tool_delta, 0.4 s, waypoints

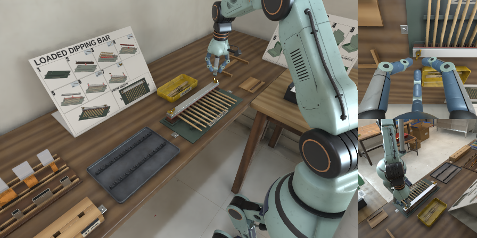R 173 532 900, 0 100 1, -95 0 -31, 23, tips 0 -20 147, 17 9 147, -17 10 146. Base. Camera 634, 1 68 73, 100 -2 0

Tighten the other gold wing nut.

R516503537500500502499t500500500i500500500m500500500 B500500500
